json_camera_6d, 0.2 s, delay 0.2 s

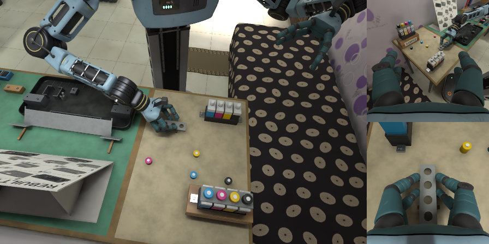R -45 3 750, 65 47 60, -15 85 -51, 27, tips 19 -22 131, 19 21 131, -19 24 132, -19 -24 132. L 344 -217 592, -74 67 6, -61 -70 38, 112, tips 19 66 131, 19 -66 131, -19 -66 131, -19 66 131. Base. Camera 679, 3 -51 -86
{"right": {"position": [-0.045, 0.003, 0.750], "rotation": [0.744, -0.243, -0.622, -0.146, 0.850, -0.506], "gripper": 0.027, "thumb": [0.019, -0.022, 0.131], "index": [0.019, 0.021, 0.131], "middle": [-0.019, 0.024, 0.132], "ring": [-0.019, -0.024, 0.132]}, "left": {"position": [0.344, -0.217, 0.592], "rotation": [-0.294, -0.245, -0.924, -0.608, -0.698, 0.379], "gripper": 0.112, "thumb": [0.019, 0.066, 0.131], "index": [0.019, -0.066, 0.131], "middle": [-0.019, -0.066, 0.131], "ring": [-0.019, 0.066, 0.131]}, "base": [0.000, 0.000, 0.000]}

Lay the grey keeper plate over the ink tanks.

{"right": {"position": [-0.038, -0.012, 0.727], "rotation": [0.744, -0.243, -0.623, -0.146, 0.850, -0.506], "gripper": 0.027, "thumb": [0.019, -0.021, 0.131], "index": [0.019, 0.021, 0.131], "middle": [-0.019, 0.014, 0.129], "ring": [-0.019, -0.012, 0.129]}, "left": {"position": [0.344, -0.217, 0.592], "rotation": [-0.295, -0.246, -0.923, -0.608, -0.697, 0.380], "gripper": 0.112, "thumb": [0.019, 0.066, 0.131], "index": [0.019, -0.066, 0.131], "middle": [-0.019, -0.066, 0.131], "ring": [-0.019, 0.066, 0.131]}, "base": [0.000, 0.000, 0.000]}
